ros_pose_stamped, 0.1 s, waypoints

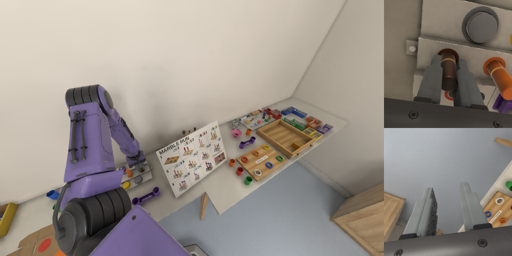R 417 -339 437, 0 1 -100, -18 98 1, 33. L 287 556 56, 0 0 -100, -90 44 0, 20. Base. Head 35 42. Camera 119 48 774, 61 43 -67, 57 -82 0
right_pose: {position: {x: 0.4172, y: -0.3391, z: 0.4373}, orientation: {x: -0.092, y: 0.996, z: 0.004, w: 0.001}}
right_gripper: {position: 0.0326}
left_pose: {position: {x: 0.2875, y: 0.5561, z: 0.0562}, orientation: {x: -0.527, y: 0.850, z: 0.000, w: 0.001}}
left_gripper: {position: 0.0198}
base: {forward: 0.0000, left: 0.0000, turn_left: 0.000}
head: {pan: 0.610, tilt: 0.732}

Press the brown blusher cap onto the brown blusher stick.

right_pose: {position: {x: 0.4173, y: -0.3387, z: 0.4365}, orientation: {x: -0.092, y: 0.996, z: 0.005, w: 0.001}}
left_pose: {position: {x: 0.2875, y: 0.5561, z: 0.0542}, orientation: {x: -0.527, y: 0.850, z: -0.003, w: 0.000}}
left_gripper: {position: 0.0377}
head: {pan: 0.607, tilt: 0.732}
